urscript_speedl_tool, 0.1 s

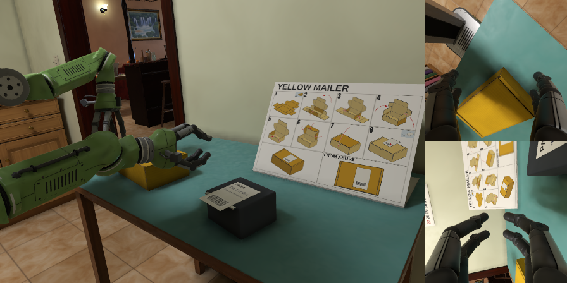R -45 238 744, 79 18 59, -14 98 -11, 26, tips 18 -21 147, 18 21 146, -18 20 147, -18 -21 146. L -370 263 986, -2 98 -20, 9 20 98, 126, tips 18 74 147, 18 -74 147, -18 -74 146, -18 74 147. Base. Camera 388, -2 29 96, 100 8 0

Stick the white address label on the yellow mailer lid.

speedl(in_tool([0.000, 0.003, 0.006, 0.00, 0.00, 0.00]), a=5) # right
rq_move(203) # right
set_thumb([0.000, 0.000, 0.000]) # right
set_index([0.000, 0.000, 0.000]) # right
set_middle([0.000, 0.000, 0.000]) # right
set_ring([0.000, 0.000, 0.000]) # right
speedl(in_tool([-0.003, 0.003, 0.002, 0.00, 0.00, 0.00]), a=5) # left
rq_move(0) # left
set_thumb([0.000, 0.000, 0.000]) # left
set_index([0.000, 0.000, 0.000]) # left
set_middle([0.000, 0.000, 0.000]) # left
set_ring([0.000, 0.000, 0.000]) # left
set_base([-0.236, -0.162, 0.01])
